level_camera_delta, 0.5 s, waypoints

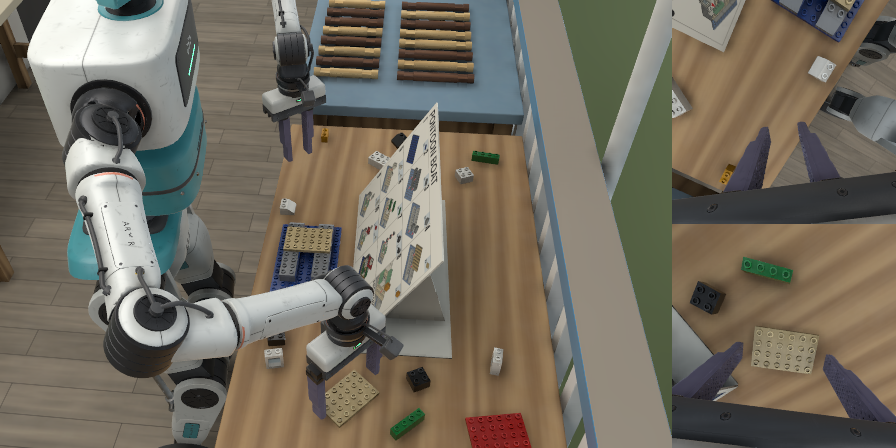R 6 1032 630, 0 100 1, -74 0 -68, 114. L -97 984 1208, 0 100 0, -85 0 -53, 39. Base. Camera 1067, -1 71 70, 100 1 0

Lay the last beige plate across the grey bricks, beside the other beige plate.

R501522499500500500500 L500500500 B500500500
